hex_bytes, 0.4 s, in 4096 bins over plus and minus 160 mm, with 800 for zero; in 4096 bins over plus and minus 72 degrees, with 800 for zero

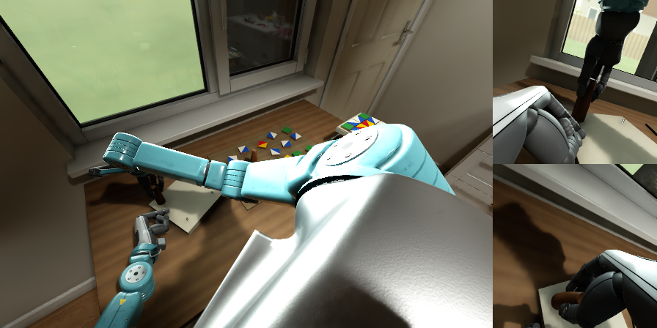R -296 520 369, 1 96 -29, -7 29 96, 19, tips 16 31 124, 22 63 125, 4 66 125. L -261 571 323, 37 46 81, 86 16 -48, 0, tips 21 -44 80, 17 -48 125, 6 -43 74. Base. Head -57 47. Camera 1382, 0 73 69, 100 0 0

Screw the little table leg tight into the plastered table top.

7FD804800801854905BD07FD77781A80A85480C7FF85580E800800800800800800FFF80080080080C80A801800800800800800800800800
